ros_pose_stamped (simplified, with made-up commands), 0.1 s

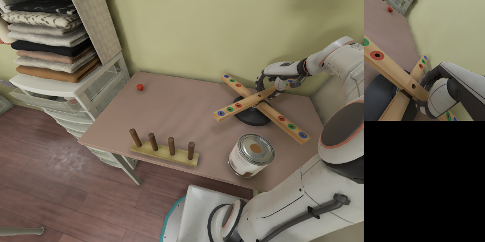R 648 -96 112, 17 -12 -98, 73 68 4, 37, tips 22 36 177, 34 93 178, 9 94 178, -14 61 79, -31 60 72. Camera 15 175 558, 61 16 -78, 25 -97 0
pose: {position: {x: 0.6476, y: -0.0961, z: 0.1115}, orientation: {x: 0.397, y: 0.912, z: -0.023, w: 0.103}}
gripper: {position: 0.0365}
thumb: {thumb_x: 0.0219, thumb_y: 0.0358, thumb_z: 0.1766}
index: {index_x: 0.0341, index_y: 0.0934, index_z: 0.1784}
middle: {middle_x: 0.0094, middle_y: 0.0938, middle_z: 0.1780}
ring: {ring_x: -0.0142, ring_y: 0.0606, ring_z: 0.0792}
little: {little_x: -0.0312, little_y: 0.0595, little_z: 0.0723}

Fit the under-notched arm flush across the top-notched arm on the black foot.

pose: {position: {x: 0.6468, y: -0.0972, z: 0.1086}, orientation: {x: 0.398, y: 0.912, z: -0.020, w: 0.100}}
gripper: {position: 0.0216}
thumb: {thumb_x: 0.0259, thumb_y: 0.0759, thumb_z: 0.1635}
index: {index_x: 0.0312, index_y: 0.0726, index_z: 0.1721}
middle: {middle_x: 0.0082, middle_y: 0.0749, middle_z: 0.1709}
ring: {ring_x: -0.0147, ring_y: 0.0604, ring_z: 0.0791}
little: {little_x: -0.0306, little_y: 0.0595, little_z: 0.0724}
